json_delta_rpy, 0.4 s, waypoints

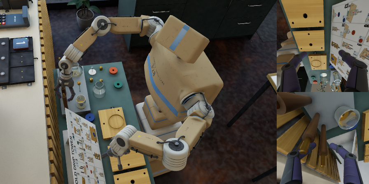R 574 -160 130, 21 28 -94, -81 59 0, 37, tips 0 -27 146, 0 27 146. L 412 262 178, -2 -17 -98, 99 -11 0, 90, tips 0 53 146, 0 -53 146. Base. Camera 614 665 1436, -29 -47 -83, -93 35 13

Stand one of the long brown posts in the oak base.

{"right": {"position": {"x": -1.3, "y": -0.7, "z": 1.3}, "rotation": {"roll": 0.0, "pitch": 0.4, "yaw": -0.3}, "grip": 0.30, "thumb": {"thumb_x": 0.0, "thumb_y": -0.3, "thumb_z": 0.1}, "index": {"index_x": 0.0, "index_y": 0.4, "index_z": 0.1}}, "left": {"position": {"x": -0.3, "y": 0.5, "z": 0.0}, "thumb": {"thumb_x": 0.0, "thumb_y": 0.1, "thumb_z": 0.9}, "index": {"index_x": 0.0, "index_y": 0.3, "index_z": -0.3}}, "base": {"forward": 0.6, "left": 0.2, "turn_left": 0.0}}
